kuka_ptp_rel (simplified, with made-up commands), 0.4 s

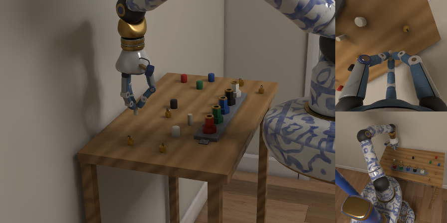R joints -43 49 -52 92 44 60 -42, 563 74 88, 1 1 -100, 94 34 2, 6, tips 0 -12 146, 9 5 146, -10 6 145. Torso joints 510. Base. Camera -12 1306 625, 34 -86 -38, -93 -35 -3

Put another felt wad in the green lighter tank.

PTP_REL {A1 -4.58, A2 -11.37, A3 -4.71, A4 20.60, A5 -2.57, A6 -8.88, A7 -8.81}
GRIP(0.0)
